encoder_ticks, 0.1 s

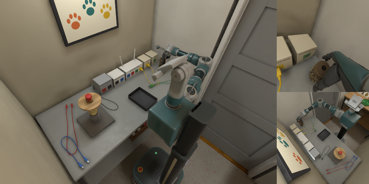R joints 110 81 -115 82 -118 61 -106, 545 -586 90, 16 10 -98, 49 -87 -1, 93, tips 15 -6 125, 24 102 126, 6 100 125, -10 41 64, -21 39 58. Torso joints 612. Base. Camera -170 475 961, 48 -49 -73, -70 -71 2
3298,2972,740,2986,710,2741,841,93,15,-6,125,24,102,126,6,100,125,-10,41,64,-21,39,58,612,0,0,2048

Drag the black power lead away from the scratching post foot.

3315,2973,758,2986,716,2771,821,93,15,-7,125,24,105,125,6,101,126,-10,41,65,-21,39,60,612,0,0,2048
